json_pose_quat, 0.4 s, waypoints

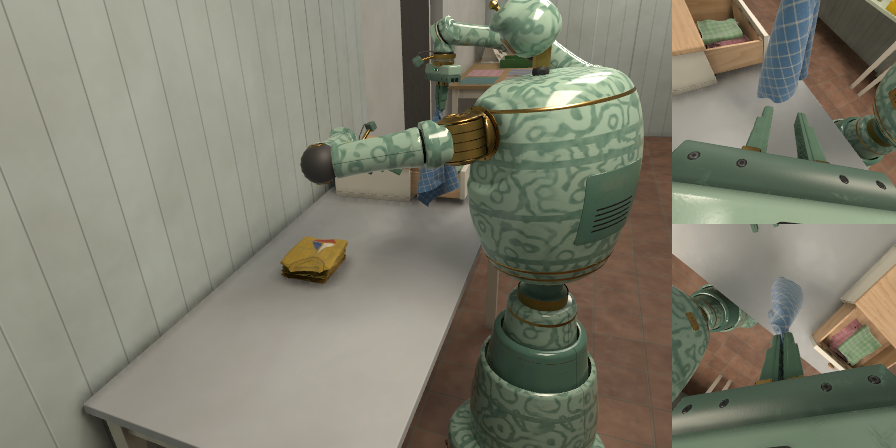R 452 -26 1188, -1 9 -100, 100 1 -1, 2. L 451 156 1028, -1 -82 -57, -100 2 -1, 29. Base. Camera -762 970 1558, 81 -40 -43, -48 -87 -9
{"right": {"position": [0.452, -0.026, 1.188], "rotation": [0.035, -0.704, -0.709, -0.031], "gripper": 0.002}, "left": {"position": [0.451, 0.156, 1.028], "rotation": [0.327, 0.617, -0.637, 0.327], "gripper": 0.029}, "base": [0.000, 0.000, 0.000]}

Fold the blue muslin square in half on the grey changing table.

{"right": {"gripper": 0.005}}
